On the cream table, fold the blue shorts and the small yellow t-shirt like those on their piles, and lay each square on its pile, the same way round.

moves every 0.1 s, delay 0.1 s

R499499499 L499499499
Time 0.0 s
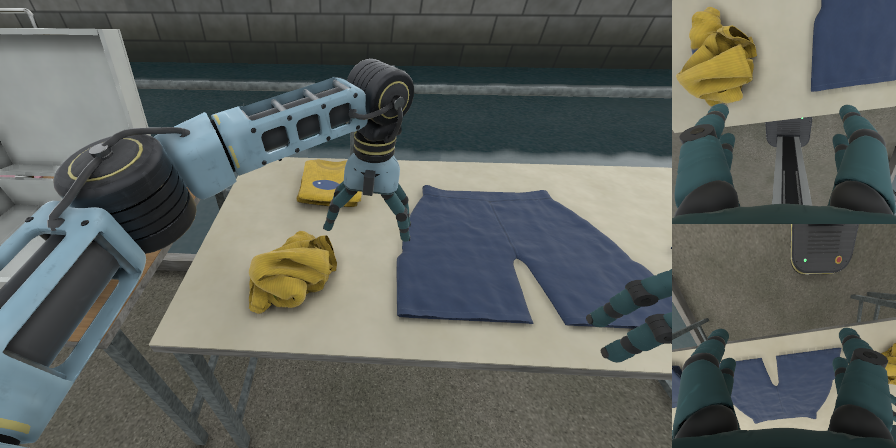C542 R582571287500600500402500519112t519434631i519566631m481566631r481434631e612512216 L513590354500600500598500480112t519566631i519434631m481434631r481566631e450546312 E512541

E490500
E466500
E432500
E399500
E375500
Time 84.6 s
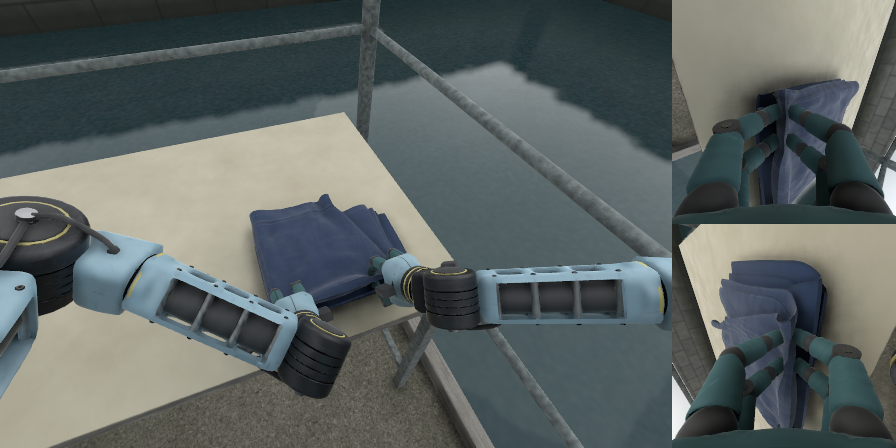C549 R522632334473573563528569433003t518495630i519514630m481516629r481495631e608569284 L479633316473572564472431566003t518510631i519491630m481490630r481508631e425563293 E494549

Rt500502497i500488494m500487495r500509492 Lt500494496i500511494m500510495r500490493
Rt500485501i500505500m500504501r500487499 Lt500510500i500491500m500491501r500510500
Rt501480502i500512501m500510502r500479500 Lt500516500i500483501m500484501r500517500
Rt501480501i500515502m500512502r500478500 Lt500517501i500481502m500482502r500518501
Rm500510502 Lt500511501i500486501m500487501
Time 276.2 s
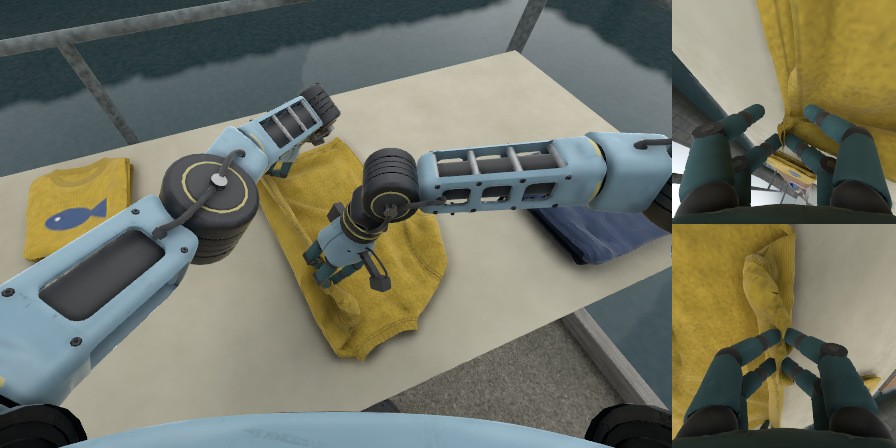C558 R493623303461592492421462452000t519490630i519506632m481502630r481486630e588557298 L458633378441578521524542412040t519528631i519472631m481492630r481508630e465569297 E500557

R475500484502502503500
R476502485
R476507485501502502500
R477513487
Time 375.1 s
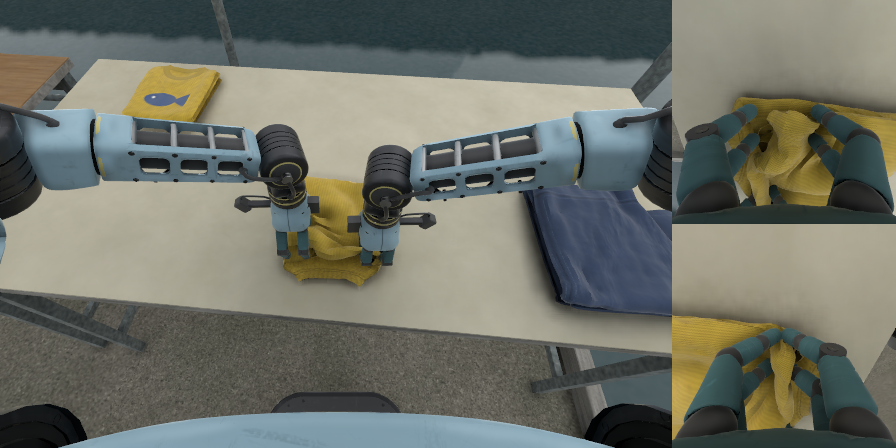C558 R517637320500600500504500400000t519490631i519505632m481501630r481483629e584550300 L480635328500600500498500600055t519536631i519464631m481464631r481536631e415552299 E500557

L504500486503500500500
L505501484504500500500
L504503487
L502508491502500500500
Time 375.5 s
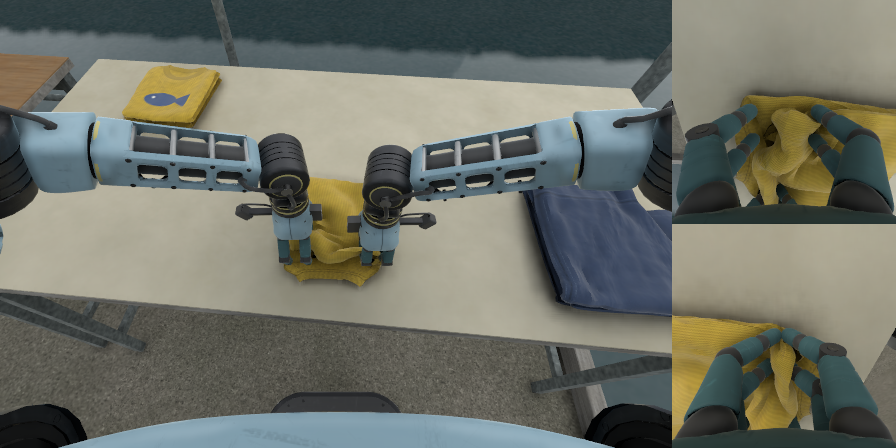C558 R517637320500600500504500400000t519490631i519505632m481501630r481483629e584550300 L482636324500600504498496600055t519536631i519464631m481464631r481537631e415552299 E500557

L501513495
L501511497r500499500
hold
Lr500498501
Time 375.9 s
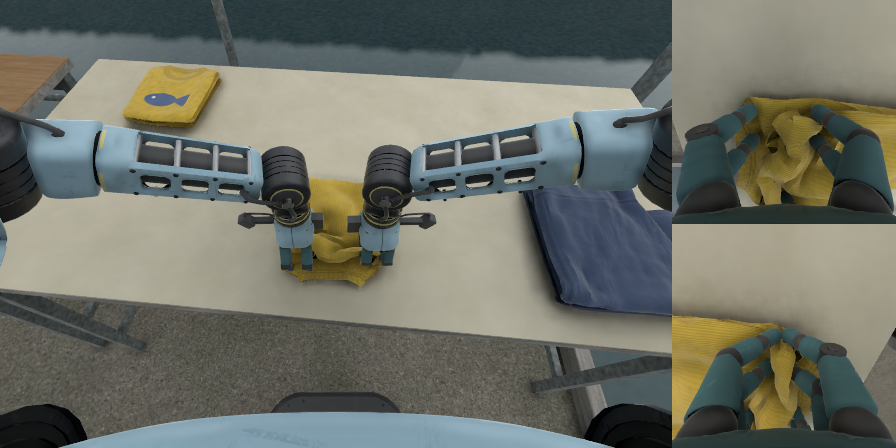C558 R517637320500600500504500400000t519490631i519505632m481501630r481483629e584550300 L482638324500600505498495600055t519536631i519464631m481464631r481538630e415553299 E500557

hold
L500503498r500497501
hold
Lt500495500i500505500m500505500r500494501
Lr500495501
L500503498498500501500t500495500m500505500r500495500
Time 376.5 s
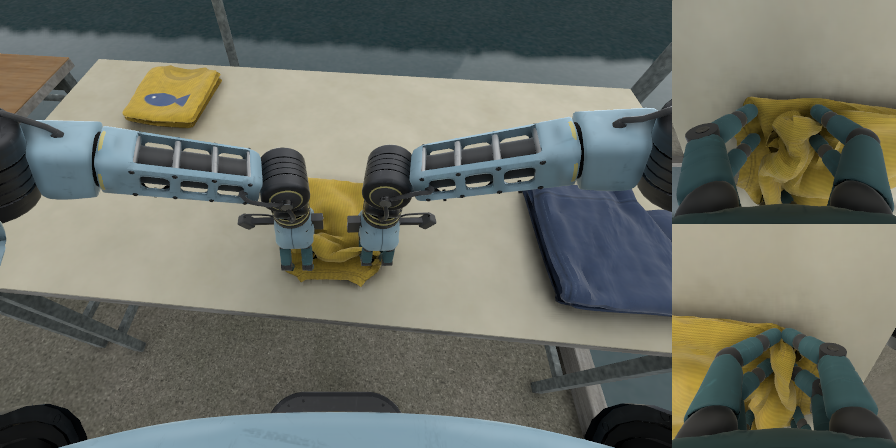C558 R517637321500600500504500400000t519490631i519505632m481501630r481483629e584550300 L482638324501600506498494600052t519534631i519466631m481465631r481537631e415554299 E500557

Lt500495500i500505500m500505500r500495500
Lt500495500i500505500m500505500
Lt500495499i500505499m500505500r500499500
Lt500494500i500506500m500505500
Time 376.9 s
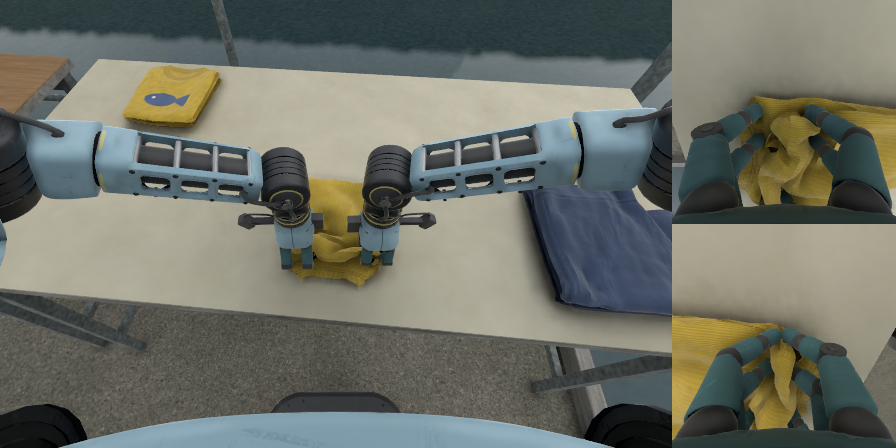C558 R517637321500600500504500400000t519490631i519505632m481501630r481483629e584550300 L482638324500600506498494600041t519528631i519471631m481470631r481537631e415554299 E500557

Lt500495500i500506500m500505500
Lt500495500m500505500r500499501
L500503499t500495500i500505500m500505500r500499501
Lt500495500i500506500m500505500
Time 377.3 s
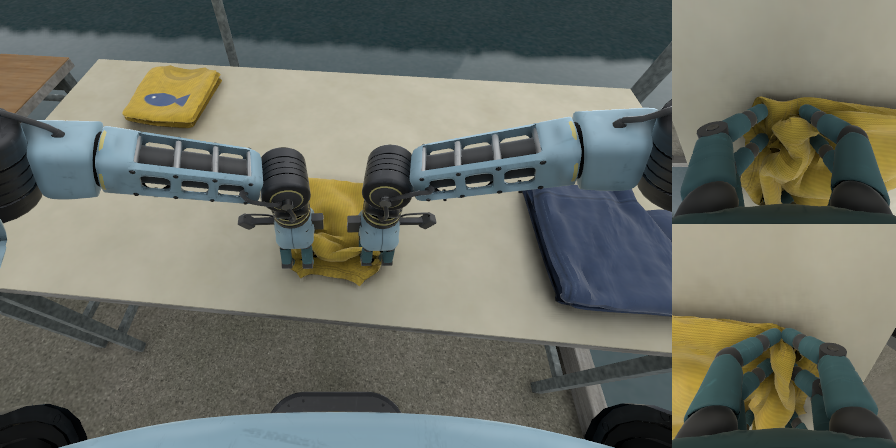C558 R517637321500600500504500400000t519490631i519505632m481501630r481483629e584550300 L482638323500600505498495600030t519523631i519476631m481475631r481538630e415554299 E500557

Lt500495500i500506500m500505500r500499501
L500503499498500501500t500495500i500506500m500505500
Lt500494500i500506500m500505500
Lt500494500i500506500m500505500
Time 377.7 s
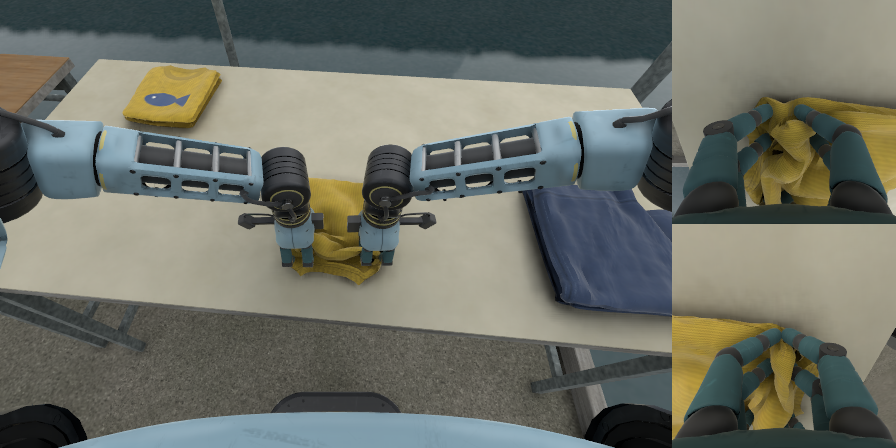C558 R517637321500600500504500400000t519490631i519505632m481501630r481483629e584550301 L482638324500600505498495600019t519517631i519482632m481480631r481538630e415554299 E500557

L500503498498500500500t500494500i500506500m500505500
Lt500494500i500507500m500505500
Lt500494500i500507499m500505500
L500504499t500493499i500508499m500506500
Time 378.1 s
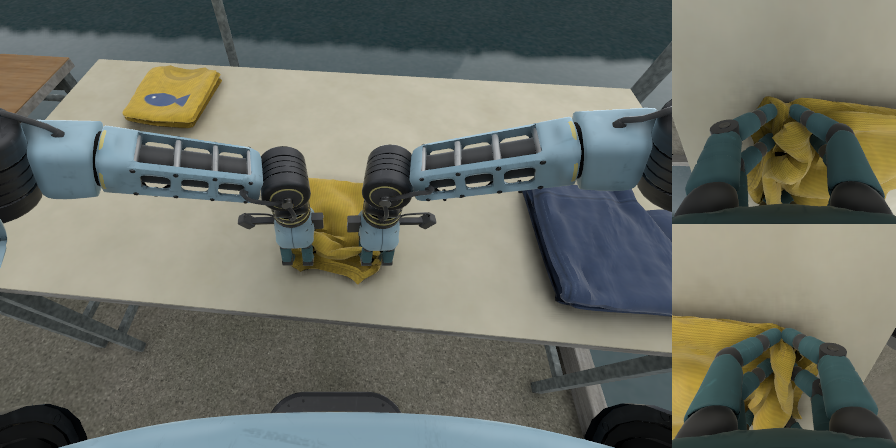C558 R517637321500600500504500400000t519490631i519505632m481501630r481483629e584550300 L482638323501600505497495600009t519512632i519486632m481485631r481538631e415554299 E500557

L500504499498500501500t500492499i500508499m500506500
Lt500497499i500508499m500506500
Li500503499m500506500
Li500503498m500506499
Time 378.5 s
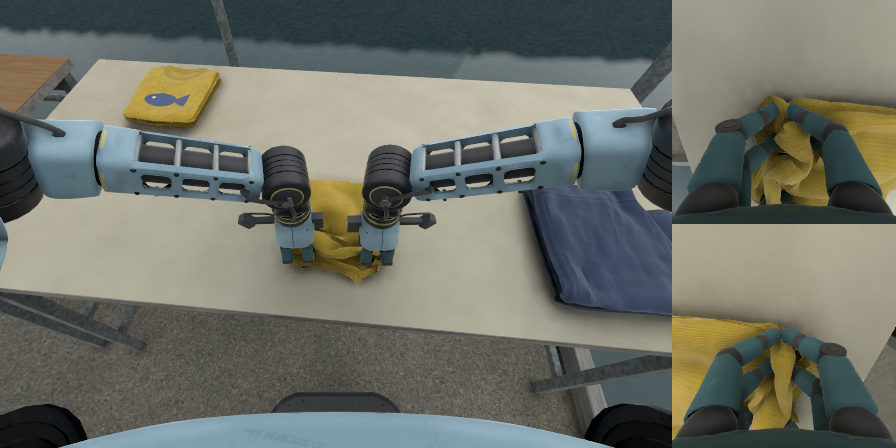C558 R517637321500600500504500400000t519490631i519505632m481501630r481483629e584550301 L482638324500600504497496600005t518510633i519489633m481491632r481538631e415554299 E500557

L500504499498500500500m500507499
Lm500507499
Li500504498m500505499
L500504499498501501500t500489495i500516493m500513493r500486499
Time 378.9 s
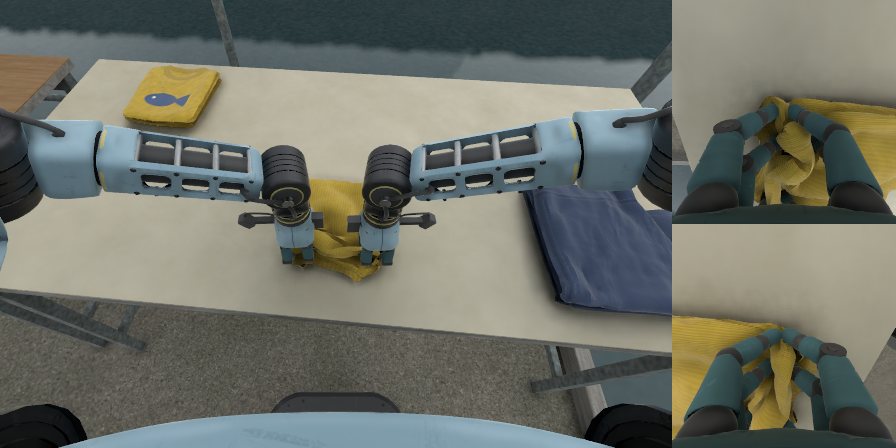C558 R517637321500600500504500400000t519490631i519505632m481501630r481483629e584550301 L482638324501600504497496600006t518510632i519488632m481495632r481538631e415554299 E500557

Lt500481490i500528485m500523485r500472495
Lt500476486i500535478m500530478r500462490
Lm500524482r500466490
Lt500477487
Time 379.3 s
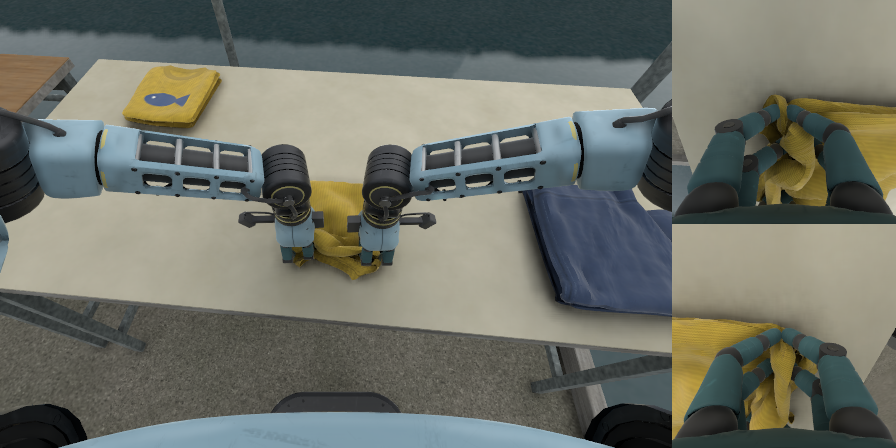C558 R517637320500600500504500400000t519490631i519505632m481501630r481483629e584550300 L482638324500600504498496600001t518508631i519491631m481505627r481529630e415554299 E500557

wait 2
L499503498
R500498500 L499500498498500501500
R500495500 L499495498
R500490500 L500488499497500500500
R500486501 L500481500
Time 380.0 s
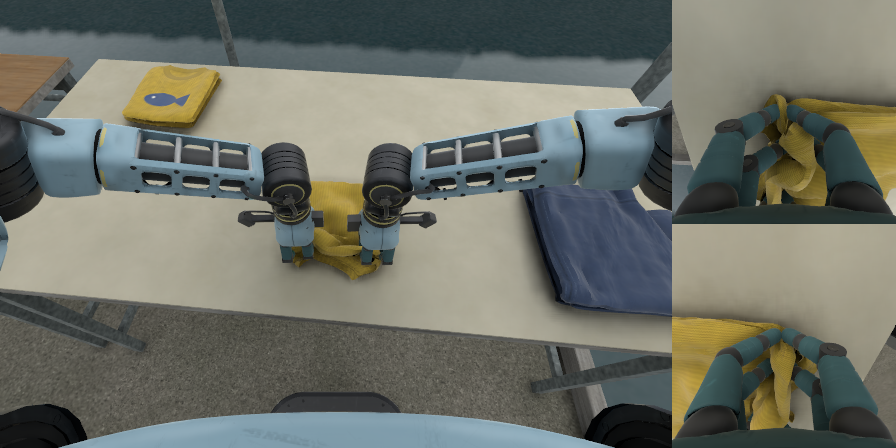C558 R517636321500600500504500400000t519490631i519505632m481501630r481483629e584550300 L482637323500600502498498600001t518508631i519491631m481505627r481527630e415553299 E500557

R500482502 L500477502
R500480503501500500500 L500475503500500500500e499486500
R500478505502500500500 L500476504501500501500t500476487
R500477506503500500500 L500476505502500501500
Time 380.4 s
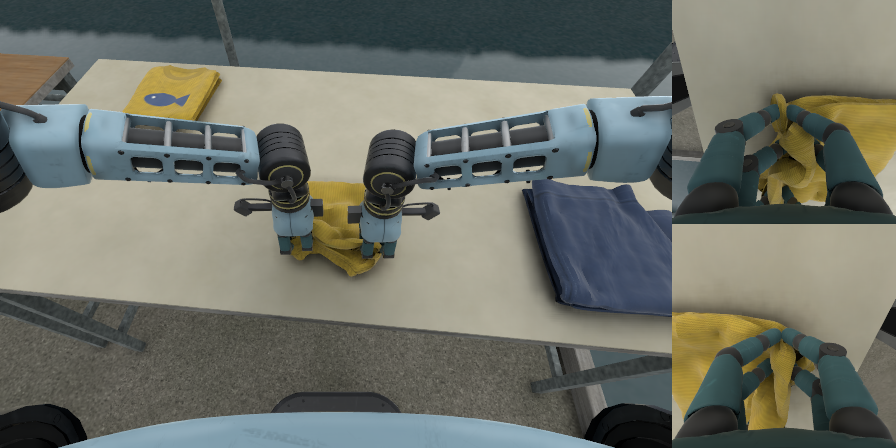C558 R517631321500600501504501400000t519490631i519505632m481501630r481483629e585548300 L482630324500600501498499600001t518508631i519491631m481505627r481527630e414551299 E500557

R500480507 L500480506502500500500
R500483505 L500484505
R500490503 L500491503501500500500i500534478
L500496501
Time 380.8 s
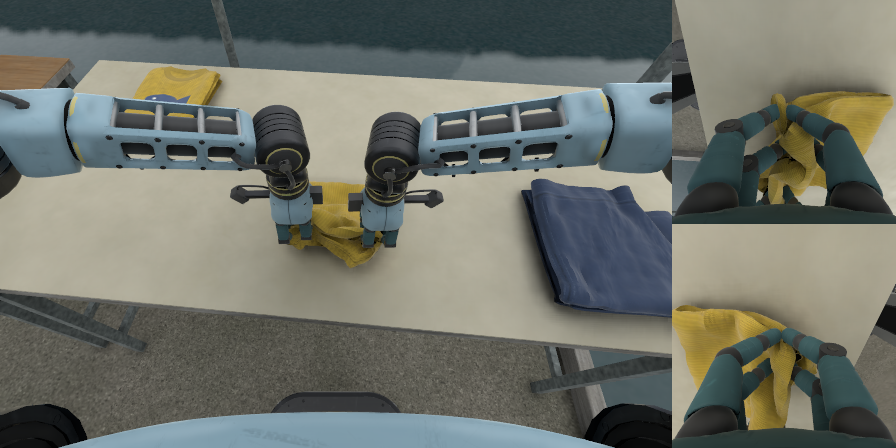C558 R517625324500600503504503400000t519490631i519505632m481501630r481483629e586545299 L482624326500600503498497600001t518508631i519491631m481505627r481527630e414547298 E500557

hold
R500499499
hold
hold
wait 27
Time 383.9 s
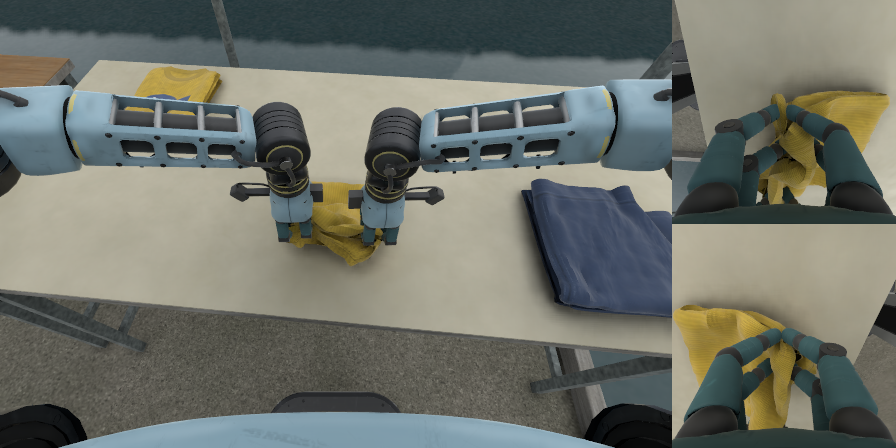C558 R517624324500600503504503400000t519490631i519505632m481501630r481483629e586544299 L482624326500600503498497600001t518508631i519491631m481505627r481527630e414547298 E500557

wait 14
R500493502501501500500 L500492501501500500500
R500484505502501500500 L499484503
R501472509503501500500 L499472506502501500500
R501464511503502500500 L499464508503501500500
R502458512503502500500 L499458509503501500500
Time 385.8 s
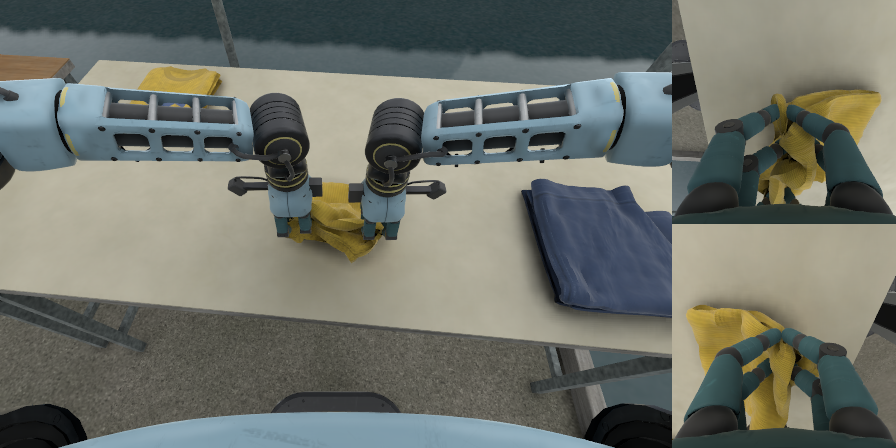C558 R517620326500600505503505400000t519490631i519505632m481501630r481483629e586542299 L482620328500600504498496600001t518508631i519491631m481505627r481527630e413545298 E500557

R501456512503502500500 L499456509503501500500
R501456511503502500500 L499455509503501500500
R501455511503501500500 L499455508503500500500
R501455509503501500500 L499455507503500500500
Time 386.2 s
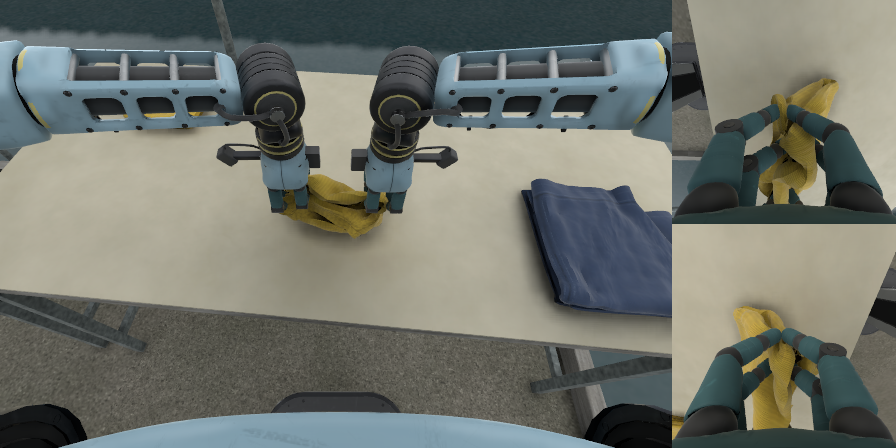C558 R518606330500600508501508400000t519490631i519505632m481501630r481483629e588536297 L482606331500600508499492600001t518508631i519491631m481505627r481527630e412539297 E500557

R501455508503500500500 L500455506503500500500
R500455508503500500500e496481495 L500455506503500500500e503480495
R500456507 L500456505503500500500
R500462505502500499500 L500462504
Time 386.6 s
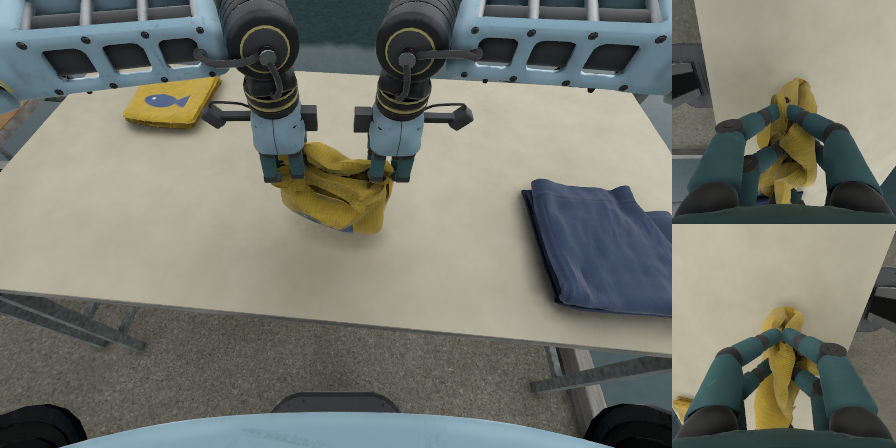C558 R518590334500599512500512401000t519490631i519505632m481501630r481483629e588530295 L482590334500599511500489599001t518508631i519491631m481505627r481527630e412533295 E500557

R500470504 L500470502502500500500
R500482502 L500482501
R500491500501500500500 L500491500
hold
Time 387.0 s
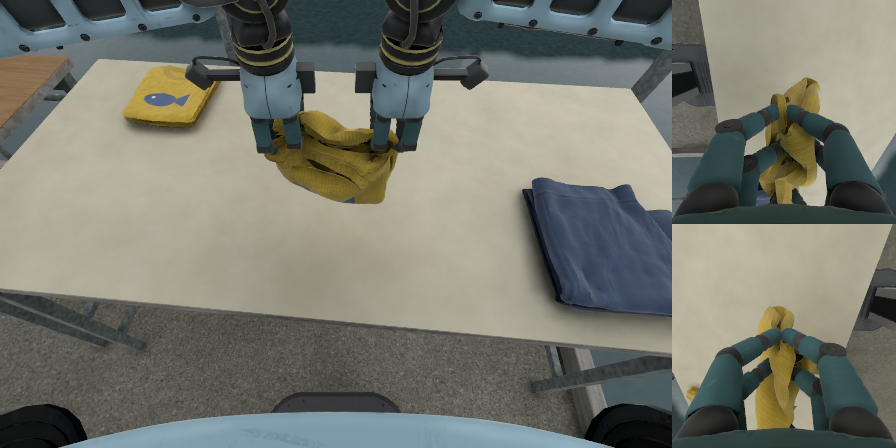C558 R518579336500599513500513401000t519490631i519505632m481501630r481483629e587525294 L481579335500599514499486599001t518508631i519491631m481505627r481527630e413527294 E500557

hold
hold
R500500499
hold
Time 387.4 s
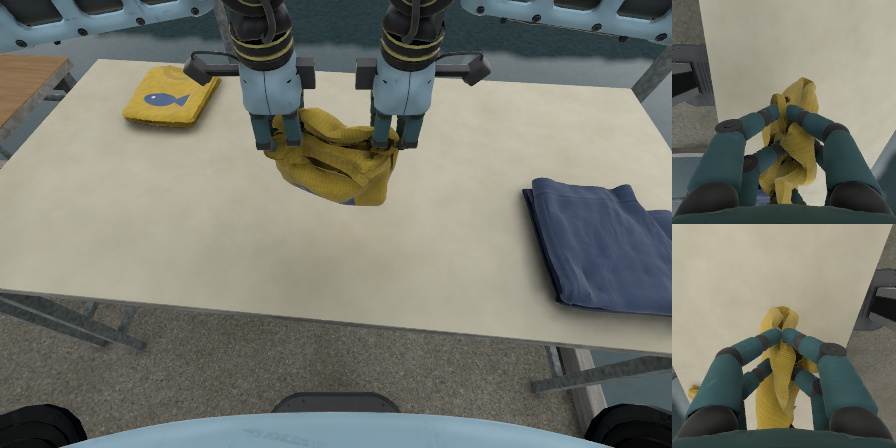C558 R518578335500599514500514401000t519490631i519505632m481501630r481483629e587525294 L481578335500599514499486599001t518508631i519491631m481505627r481527630e413527294 E500557

hold
hold
hold
hold
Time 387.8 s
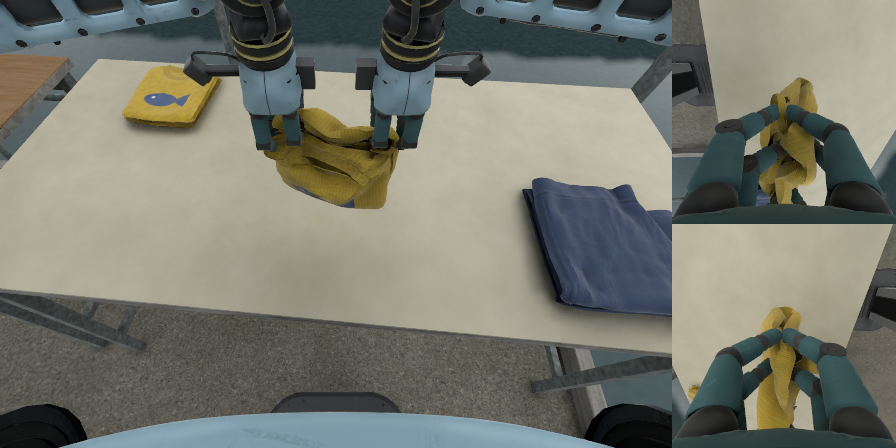C558 R518578336500599514500514401000t519490631i519505632m481501630r481483629e587525294 L481578335500599514499486599001t518508631i519491631m481505627r481527630e413527294 E500557

hold
hold
hold
B502502500
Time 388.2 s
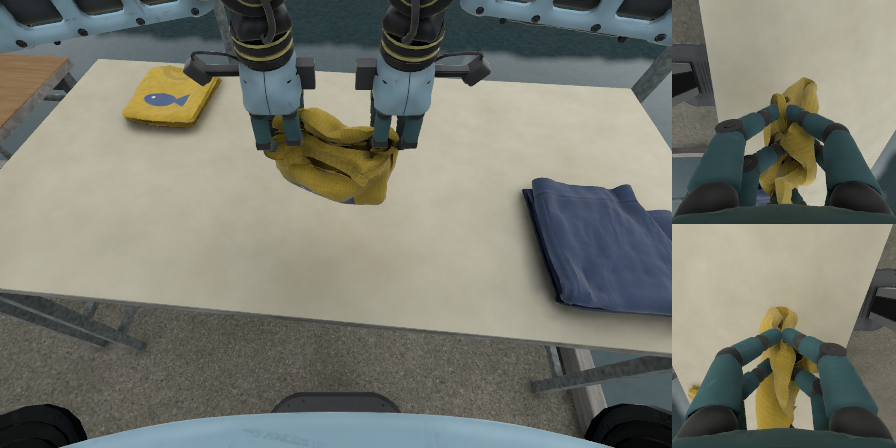C558 R518578336500599514500514401000t519490631i519505632m481501630r481483629e587525294 L481578335500599514499486599001t518508631i519491631m481505627r481527630e413527294 E500557

B505507499
B509514498
B513522498
B518528497
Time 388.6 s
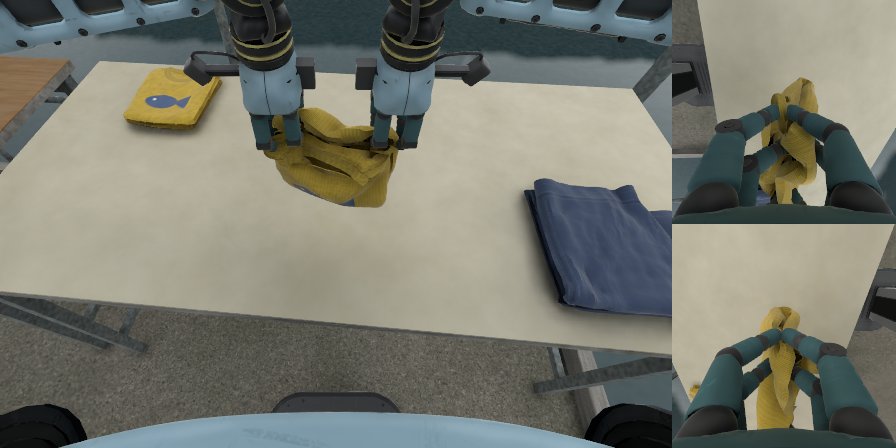C558 R518578336500599514500514401000t519490631i519505632m481501630r481483629e586525295 L481578336500599514499486599001t518508631i519491631m481505627r481527630e412527295 E500557

B522534497
B526539496
B529544495
B532549494
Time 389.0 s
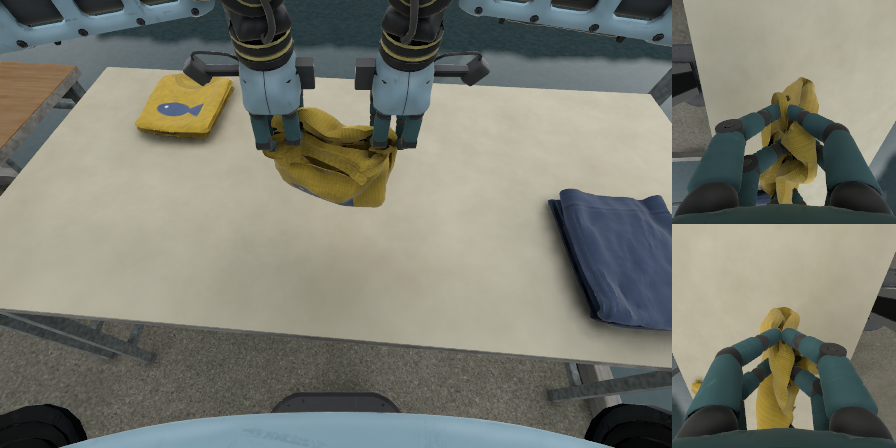C558 R518578336500599514500514401000t519490631i519505632m481501630r481483629e586525294 L481578336500599514499486599001t518508631i519491631m481505627r481527630e412527294 E500557

B534553495
B536557495
B538559494
B540561493
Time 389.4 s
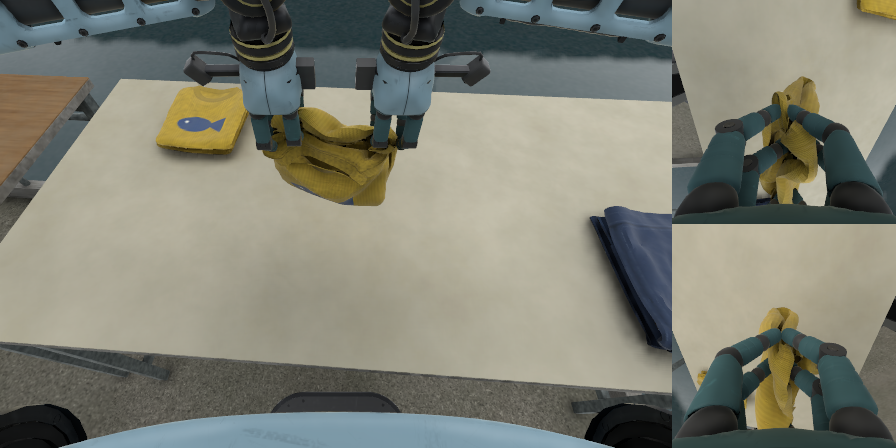C558 R518578336500599514500514401000t519490631i519505632m481501630r481483629e586525294 L481578336500599514499486599001t518508631i519491631m481505627r481527630e412527294 E500557

B541563493
B542564493
B542564493
B541563493
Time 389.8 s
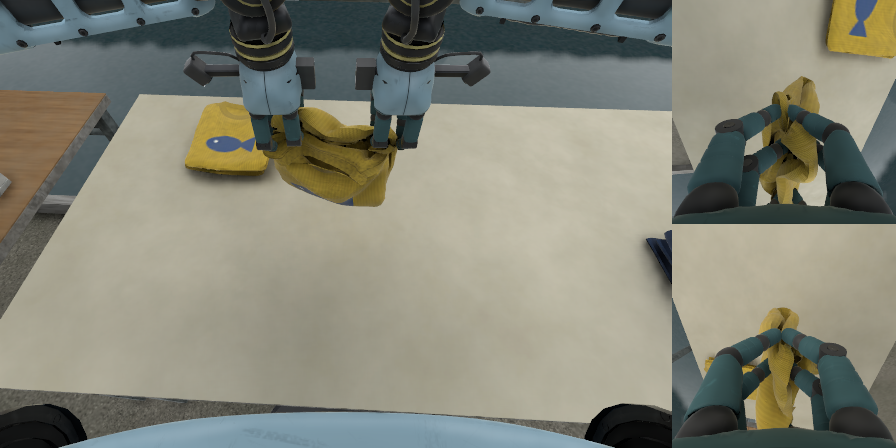C558 R518578336500599514500514401000t519490631i519505632m481501630r481483629e587525294 L481578335500599514499486599001t518508631i519491631m481505627r481527630e413527294 E500557

B540562494
B539560494
B537558494
B535554494
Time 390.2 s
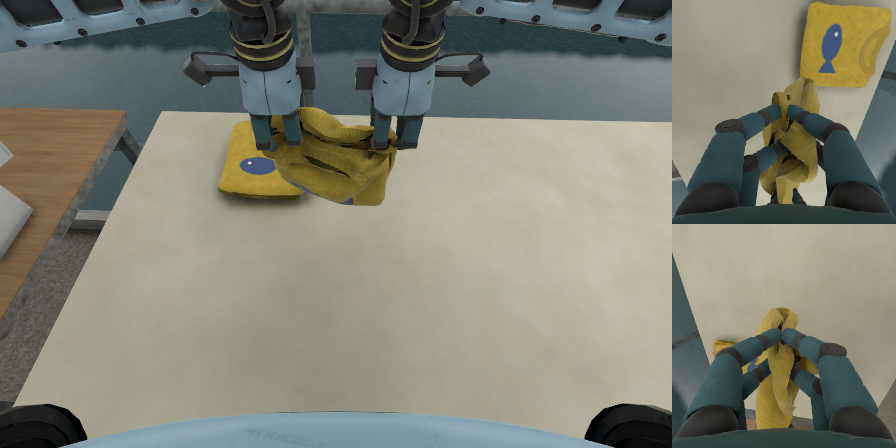C558 R518578335500599514500514401000t519490631i519505632m481501630r481483629e584525295 L482578335500599514499486599001t518508631i519491631m481505627r481527630e410527296 E500557

B533550495
B530545495
L502499498 B526540496
B522535496
